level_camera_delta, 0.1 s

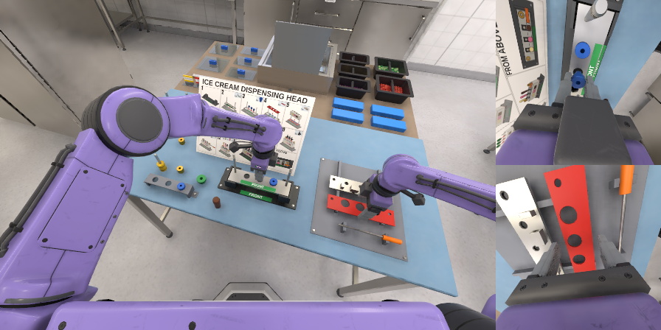R 387 646 288, 0 100 0, -30 0 -95, 72. L 44 607 391, 0 100 0, -30 0 -96, 27. Base. Head 0 55. Camera 694, 0 82 58, 100 0 0

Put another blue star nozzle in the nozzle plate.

R500500500 L499502501500500500474 B500500500 E500499
